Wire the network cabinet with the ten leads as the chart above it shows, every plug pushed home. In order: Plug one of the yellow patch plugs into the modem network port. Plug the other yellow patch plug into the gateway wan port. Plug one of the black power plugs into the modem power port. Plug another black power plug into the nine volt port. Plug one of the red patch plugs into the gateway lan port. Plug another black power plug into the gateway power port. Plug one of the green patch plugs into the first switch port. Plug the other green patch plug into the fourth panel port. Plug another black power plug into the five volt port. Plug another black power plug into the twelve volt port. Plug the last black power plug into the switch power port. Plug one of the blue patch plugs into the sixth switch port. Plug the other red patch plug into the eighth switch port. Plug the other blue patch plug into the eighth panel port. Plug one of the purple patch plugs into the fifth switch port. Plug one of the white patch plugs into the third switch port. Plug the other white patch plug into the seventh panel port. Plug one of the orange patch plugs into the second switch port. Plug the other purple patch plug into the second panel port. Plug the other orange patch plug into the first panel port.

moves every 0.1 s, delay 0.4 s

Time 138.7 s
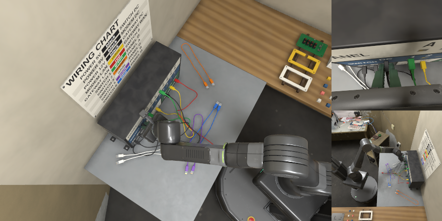C572 R475748313455584529553500585009e575651269

R501499500500500500514
hold
hold
hold
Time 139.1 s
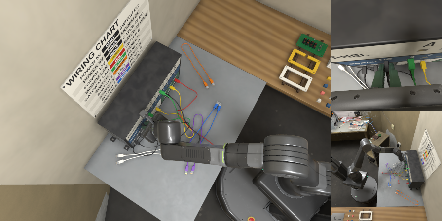C572 R475748313455584529553500585009e575651269

hold
hold
R503497500
R507491498
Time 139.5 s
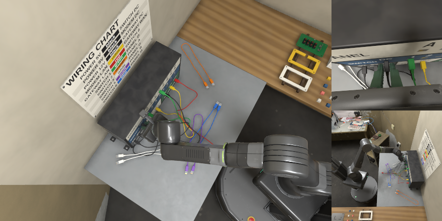C572 R475748313455584529553500585023e575651269

R513484496
R526479498500502500500
R539479503500504500500
R549483508500511500500
